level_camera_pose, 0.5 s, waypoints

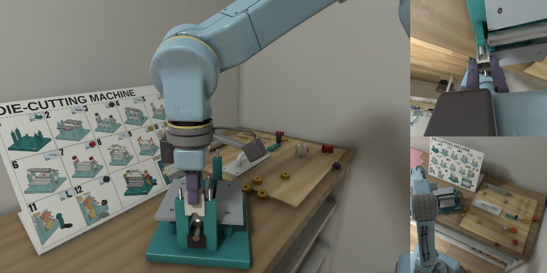R -23 201 316, 0 100 0, 11 0 99, 19. Base. Camera 336, -1 32 95, 100 3 0
R494550329500600500511500599019 B500500500

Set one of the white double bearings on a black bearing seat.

R494553329500600500512500599013
